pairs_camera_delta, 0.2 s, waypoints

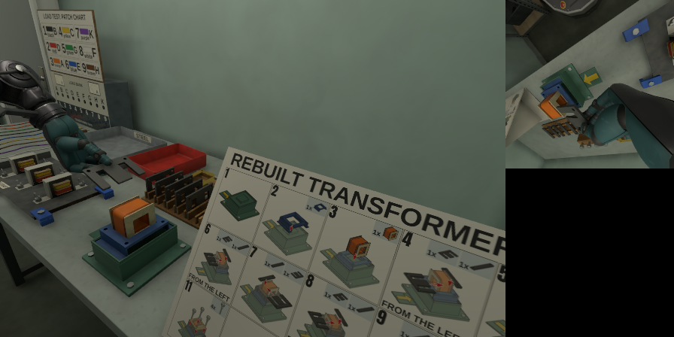R -307 -7 531, 95 30 -6, -23 84 49, 0, tips 15 39 122, 24 55 121, 5 54 122, -8 29 64, -17 31 57. Base. Camera 402, 8 -90 -42

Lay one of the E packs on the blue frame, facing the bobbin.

position x=-3 y=+11 z=+1 rotation rx=-1.3 ry=+1.3 rz=-1.8 grip=-1 thumb thumb_x=+2 thumb_y=+15 thumb_z=-7 index index_x=-2 index_y=-6 index_z=-2 middle middle_x=+0 middle_y=-7 middle_z=-3 ring ring_x=+0 ring_y=+0 ring_z=-1 little little_x=+1 little_y=+0 little_z=+1
